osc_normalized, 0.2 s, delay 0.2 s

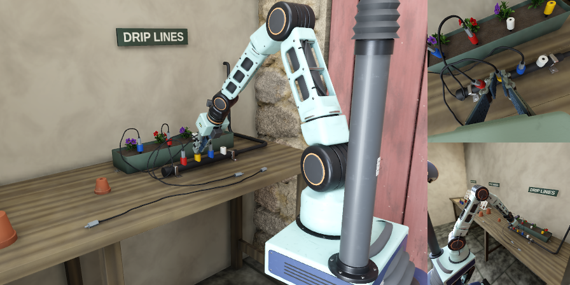R 634 -188 89, 64 -19 -74, -29 -96 0, 13. Base. Camera -280 740 471, 65 -71 -27, -75 -67 -2

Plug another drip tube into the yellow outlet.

[-0.005, 0.001, -0.017, 0.009, 0.011, -0.001, 0.99, 0.000, 0.000, 0.000]
